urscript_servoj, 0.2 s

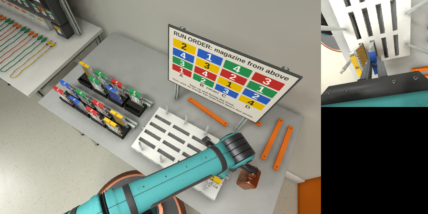R joints 29 -21 120 0 81 57, 395 -183 128, 0 0 -100, 100 7 0, 14. Base. Camera 154 -116 905, 37 31 -88, 59 -81 -3
servoj([0.4997, -0.3625, 2.0877, -0.0032, 1.4160, 1.0019])
rq_move(221)
set_base([0.000, 0.000, 0.0000])

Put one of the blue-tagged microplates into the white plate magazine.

servoj([0.4997, -0.3625, 2.0878, -0.0032, 1.4162, 1.0088])
rq_move(178)
